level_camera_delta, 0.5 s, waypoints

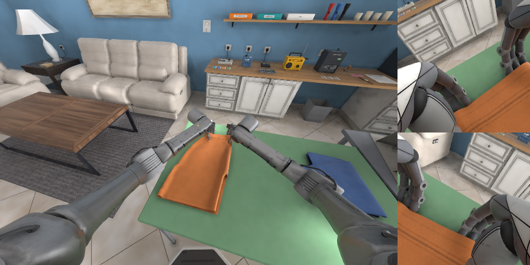R 197 618 605, -23 97 -1, 15 4 99, 45, tips 13 19 134, 25 81 136, 6 81 135, -11 82 131. L 81 617 632, 20 97 -11, -35 -4 -94, 45, tips 14 -20 134, 25 -81 135, 6 -81 135, -11 -82 131. Base. Camera 637, 0 69 73, 100 0 0

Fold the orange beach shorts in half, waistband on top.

R498504494502500500485t501506500i500489500m500492500r500491500 L499504495501500499486t501494500i500509500m500508500r500510500 B500500500
